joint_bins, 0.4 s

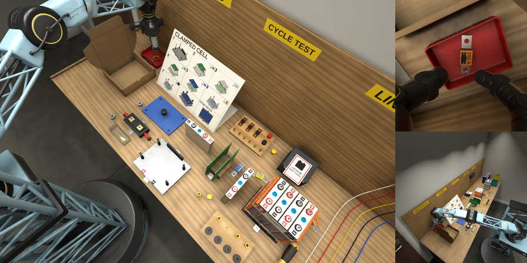R joints 65 67 -22 44 22 72 -55, 325 -881 882, 0 0 -100, 89 -45 0, 34, tips 0 -29 175, 30 120 161, 0 28 178, -30 120 161. Torso joints 470. Base. Camera -465 -357 1712, 29 -35 -89, -71 -70 4

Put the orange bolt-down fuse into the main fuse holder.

127 93 125 154 123 138 129 58 128 128 128 128 130 126 128 128 128 128 130 127 128 128 128 128
